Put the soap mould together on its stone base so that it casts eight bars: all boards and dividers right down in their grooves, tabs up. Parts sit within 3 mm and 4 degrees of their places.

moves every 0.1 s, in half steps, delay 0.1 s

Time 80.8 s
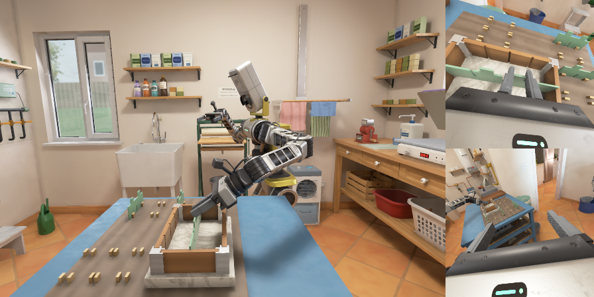C509 R474516631454517413412499547110e532555721 L478571415417556500500499600023e571533468

L500510500
L500508500
hold
hold
L500502500498500500515
hold
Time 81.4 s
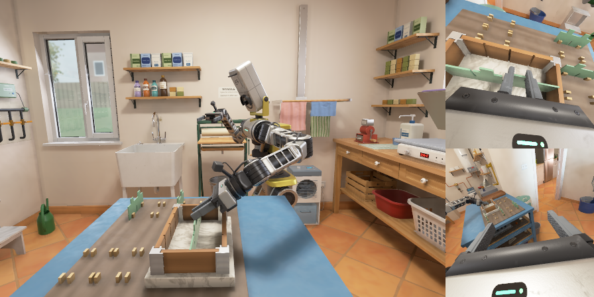C509 R474516631454517413412499547110e532555721 L478572415417556500500500600023e571533468

hold
hold
L502496500
L502474500
L504454508
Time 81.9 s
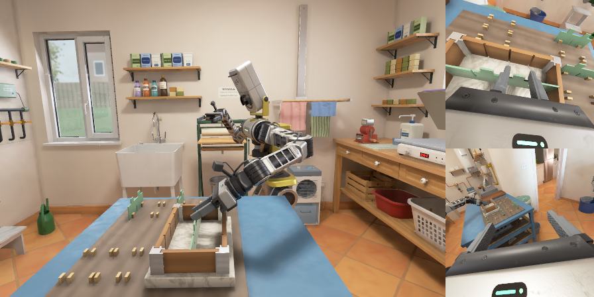C509 R474516631454517413412499547110e532555721 L478570415417556500500500600038e572533468

L516458539502500498500
L532476570e573520522
L541494586500500498500e586528533
L543506595498500496500
L543514597
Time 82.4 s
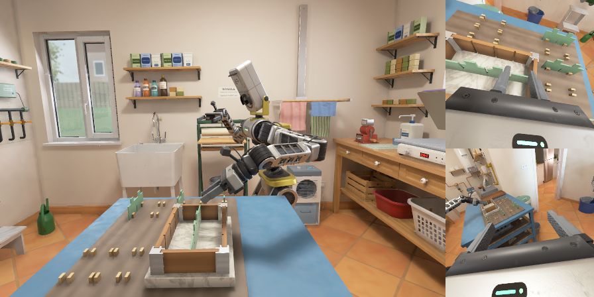C509 R474516631454517413412499547110e533555720 L486565432419558499499500600038e590537475

L543516597500502496500
L543520593502502496500e562500542
L539520588502502496500e558502543
L534520578
L528516564500502496500
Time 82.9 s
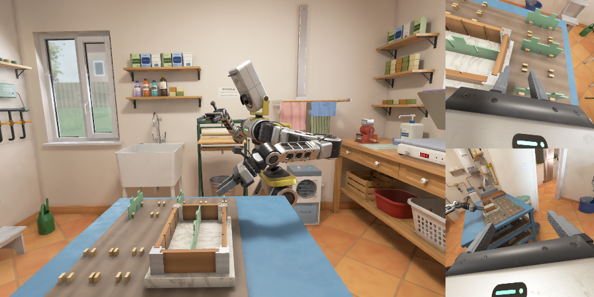C509 R474516631454517413412499547110e533555720 L497570456420560500500500600038e606537486

L518510539
L509506521
L504504508
hold
hold
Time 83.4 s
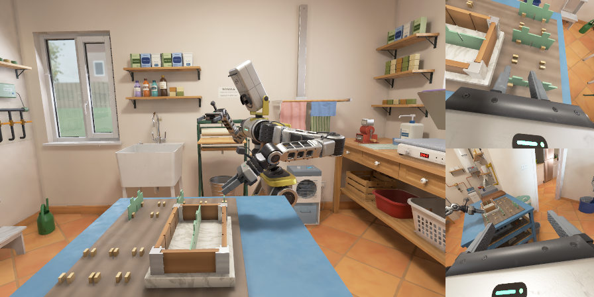C509 R474516631454517413412499547110e533555720 L500571462421562500500501600038e610535489

hold
L494512500502500500500
L488522499
L490528499
L496526500
L498520502
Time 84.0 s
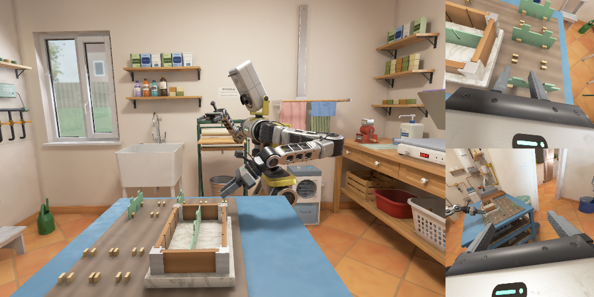C509 R474516631454517413412499547110e533555720 L498576462421562501500499600038e608536488

L500514500
L500508500
hold
hold
L500500500500500500462
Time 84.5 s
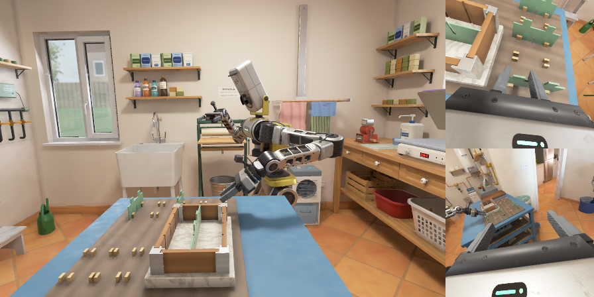C509 R474516631454517413412499547110e533555720 L498579462421561501500500600038e608536488

hold
hold
hold
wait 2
L500476500e502504502
L500448498
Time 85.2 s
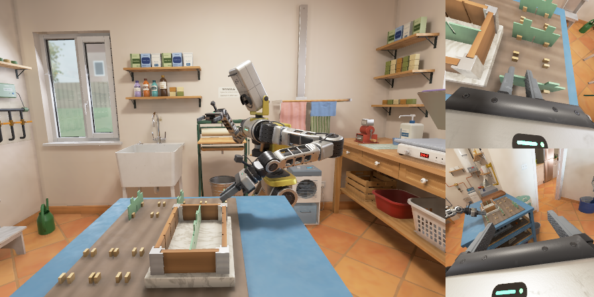C509 R474516631454517413412499547110e533555721 L498577462421561501500500600023e608536488

L499422488500492500500
L495410476500482500500
L490418463500472500500e491472489
L489436453500464500500
L487452447500462502500
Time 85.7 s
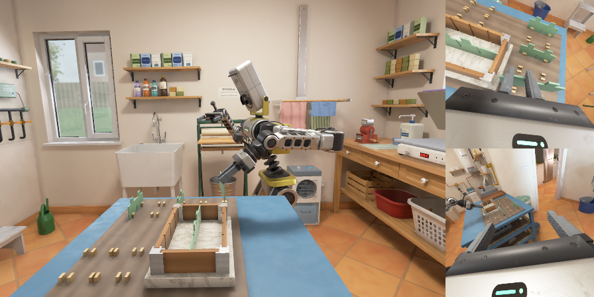C509 R474516631454517413412499547110e533555720 L496556454423562485481500598023e607529486

L489464447500462502500
L489474447500460500500
L491480447500460500500
L491484449500460500500e467496476
L493488450500460500500
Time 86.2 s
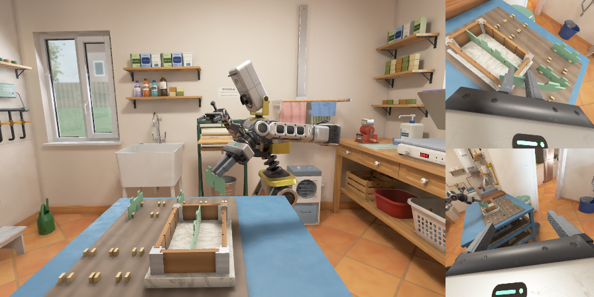C509 R474516631454517413412499547110e533555720 L494549440433562459448500585023e600524481

L493490450500460502500
L493492450500462500500
L495494450500462500500
L495498452500460500500
L495500452500460500500
